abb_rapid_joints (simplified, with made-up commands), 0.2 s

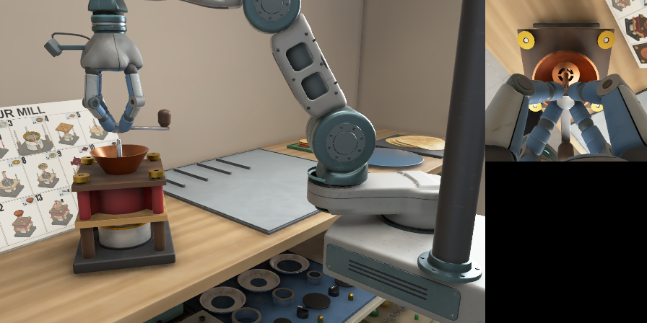R joints -47 3 22 65 4 94 117, 472 407 258, 0 0 -100, 23 -97 0, 17, tips 0 -16 156, 16 0 156, 0 19 157, -20 0 157. Torso joints 582. Base. Camera -265 817 397, 68 -69 -26, -71 -70 0
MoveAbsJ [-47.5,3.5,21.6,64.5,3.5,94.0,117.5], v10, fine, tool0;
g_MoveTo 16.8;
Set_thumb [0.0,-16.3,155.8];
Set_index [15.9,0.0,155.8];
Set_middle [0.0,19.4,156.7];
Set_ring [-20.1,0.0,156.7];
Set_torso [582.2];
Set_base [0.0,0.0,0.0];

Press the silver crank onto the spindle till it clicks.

MoveAbsJ [-47.5,3.3,21.3,66.0,4.8,92.8,116.4], v30, fine, tool0;
g_MoveTo 1.9;
Set_thumb [0.0,2.7,144.9];
Set_index [-12.2,1.0,137.7];
Set_middle [0.0,-15.5,132.7];
Set_ring [13.9,1.0,133.7];
